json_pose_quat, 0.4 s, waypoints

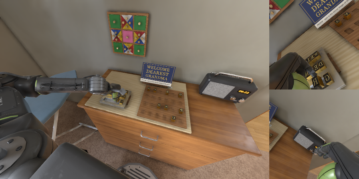R 436 -306 352, 0 0 -100, 100 0 0, 96, tips 15 -12 123, 21 106 124, 4 106 125, -13 107 122, -28 104 102. L 407 284 72, 0 0 -100, -99 -12 0, 11, tips 15 -28 124, 15 -63 126, 6 -45 63, -10 -43 56, -22 -42 51. Base. Head 24 45. Camera 96 33 533, 65 28 -71, 40 -92 0
{"right": {"position": [0.436, -0.306, 0.352], "rotation": [0.001, -0.707, -0.707, 0.001], "gripper": 0.096, "thumb": [0.015, -0.012, 0.123], "index": [0.021, 0.106, 0.124], "middle": [0.004, 0.106, 0.125], "ring": [-0.013, 0.107, 0.122], "little": [-0.028, 0.104, 0.102]}, "left": {"position": [0.407, 0.284, 0.072], "rotation": [0.001, 0.749, -0.662, 0.001], "gripper": 0.011, "thumb": [0.015, -0.028, 0.124], "index": [0.015, -0.063, 0.126], "middle": [0.006, -0.045, 0.063], "ring": [-0.010, -0.043, 0.056], "little": [-0.022, -0.042, 0.051]}, "base": [0.000, 0.000, 0.000], "head": [0.410, 0.784]}

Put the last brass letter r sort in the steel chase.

{"left": {"position": [0.410, 0.283, 0.070], "rotation": [0.000, 0.752, -0.659, -0.003], "gripper": 0.000, "thumb": [0.016, -0.046, 0.119], "index": [0.018, -0.045, 0.120], "little": [-0.022, -0.042, 0.050]}}
